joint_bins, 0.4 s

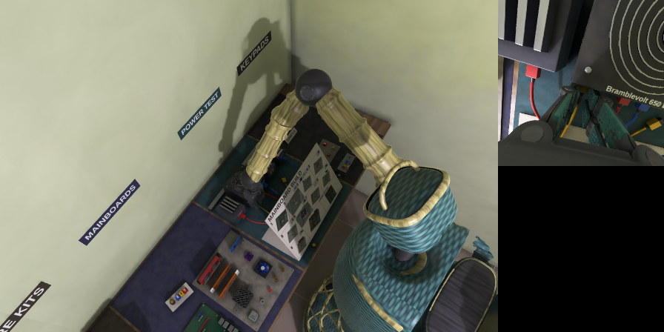R joints 124 5 27 111 -58 -30 59, 650 -28 54, 0 1 -100, 13 -99 -1, 16. Torso joints 731. Base. Camera 88 414 1513, 42 -33 -85, -75 -65 -11

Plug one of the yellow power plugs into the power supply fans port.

128 129 129 128 129 126 127 59 128 128 128 128
